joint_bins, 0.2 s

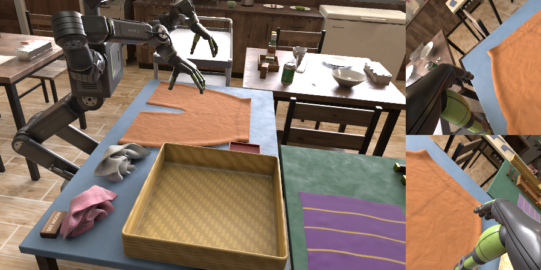R joints -10 130 25 123 99 -52 55, 427 -263 175, 0 0 -100, 100 0 0, 96, tips 15 -12 123, 21 106 124, 4 106 125, -13 107 122, -28 104 102. L joints 97 42 -66 108 74 -93 51, 489 136 190, 0 1 -100, -98 21 0, 96, tips 15 8 124, 21 -102 125, 4 -103 125, -12 -103 122, -28 -102 104. Torso joints 241. Base. Camera 474 -1408 667, 2 85 -52, 100 1 5

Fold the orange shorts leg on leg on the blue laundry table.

128 128 128 128 128 128 128 255 128 128 128 128 128 128 128 128 128 128 128 128 128 128 128 122 140 135 140 140 136 108 239 128 127 128 128 129 129 128 130 128 128 129 128 128 128 128 128 128 128 128
